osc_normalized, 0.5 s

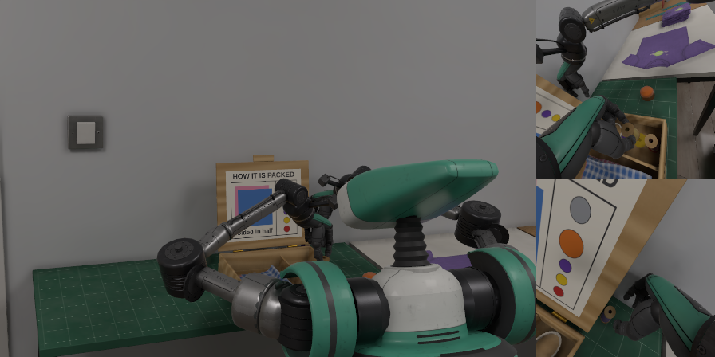R 759 -84 872, 6 22 -97, 98 15 9, 25, tips 15 19 125, 15 75 125, 6 44 74, -10 40 66, -21 39 59. L 523 -10 881, -16 -13 -98, -65 76 0, 11, tips 16 -29 124, 16 -66 125, 7 -45 63, -10 -42 57, -22 -42 51. Base. Camera -776 644 1502, 90 -34 -28, -33 -94 8

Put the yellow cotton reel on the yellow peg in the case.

[0.000, 0.000, 0.000, 0.000, 0.000, 0.000, 0.48, 0.000, 0.000, 0.000, 0.000, 0.000, 0.000, 0.000, 0.000, 0.000, 0.000, 0.000, 0.000, 0.000, 0.000, 0.000, 0.006, -0.003, -0.170, 0.000, 0.000, 0.000, 1.00, 0.000, 0.000, 0.000, 0.000, 0.000, 0.000, 0.000, 0.000, 0.000, 0.000, 0.000, 0.000, 0.000, 0.000, 0.000, 0.000, 0.000, 0.000]
